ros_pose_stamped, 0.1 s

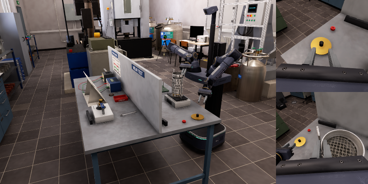R 560 184 303, 76 40 -52, 46 -89 0, 6. L 565 437 114, 75 35 -57, 42 -91 0, 35. Base. Camera 1858 1542 848, -47 -80 -36, -85 52 -4
right_pose: {position: {x: 0.5595, y: 0.1842, z: 0.3031}, orientation: {x: -0.846, y: -0.208, z: -0.476, w: 0.118}}
right_gripper: {position: 0.0062}
left_pose: {position: {x: 0.5646, y: 0.4373, z: 0.1144}, orientation: {x: -0.864, y: -0.192, z: -0.454, w: 0.100}}
left_gripper: {position: 0.0347}
base: {forward: 0.0000, left: 0.0000, turn_left: 0.000}

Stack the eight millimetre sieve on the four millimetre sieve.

right_pose: {position: {x: 0.5598, y: 0.1842, z: 0.2991}, orientation: {x: -0.846, y: -0.208, z: -0.476, w: 0.117}}
right_gripper: {position: 0.0000}
left_pose: {position: {x: 0.5647, y: 0.4372, z: 0.1144}, orientation: {x: -0.864, y: -0.192, z: -0.454, w: 0.100}}
base: {forward: 0.0000, left: -0.0001, turn_left: 0.000}
